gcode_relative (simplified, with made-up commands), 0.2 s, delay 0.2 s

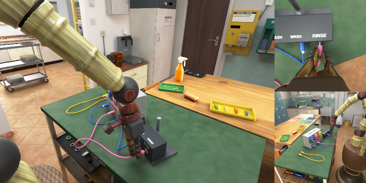R 424 -110 55, 15 -3 -99, -17 -99 0, 14. Base. Camera 130 -455 531, 58 69 -43, 76 -64 1

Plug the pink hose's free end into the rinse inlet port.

G91 G1 X5.3 Y-0.7 Z0.0 A-0.2 B0.0 C0.1 S0.0
M100 (base) -0.3 0.1 0.0
